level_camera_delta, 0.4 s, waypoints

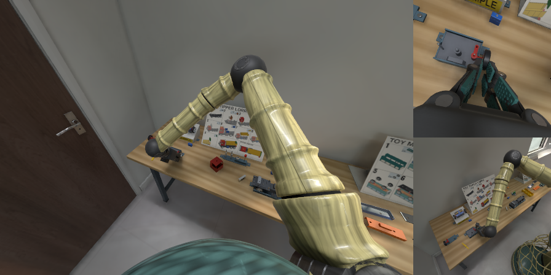R -184 633 568, 22 83 51, 92 0 -40, 11. Base. Head -16 40. Camera 676, 0 64 77, 100 0 0

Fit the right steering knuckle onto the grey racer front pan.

R500500500499502500511 B500500500 E500500
